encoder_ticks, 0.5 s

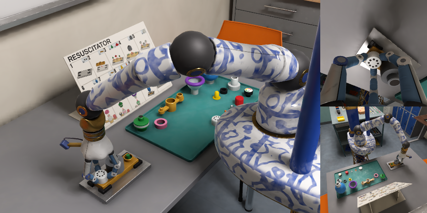R joints -74 63 -43 86 50 52 98, 429 384 53, 1 0 -100, 10 -99 0, 31, tips 0 -24 145, 20 12 145, -20 12 144. Torso joints 522. Base. Camera -248 896 833, 54 -64 -55, -78 -63 -3
1210,2762,1554,3023,2621,2642,3163,31,0,-24,145,20,12,145,-20,12,144,522,0,0,2048

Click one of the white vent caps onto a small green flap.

1208,2753,1550,3025,2614,2649,3166,16,0,3,130,-14,-7,120,13,-7,121,522,0,0,2048
